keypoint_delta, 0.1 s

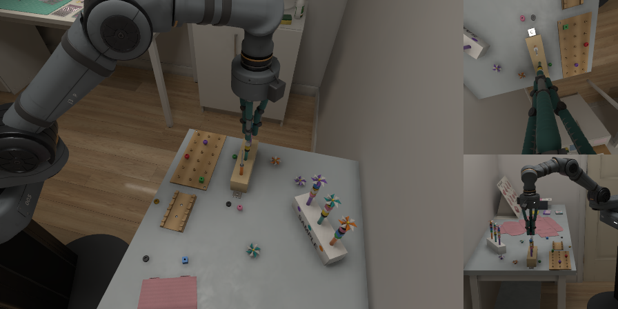R 52 488 488, 0 100 0, -97 0 -25, 14. Base. Camera 647, 1 77 64, 100 -1 0

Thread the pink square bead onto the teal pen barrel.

R497513500487500496514501503
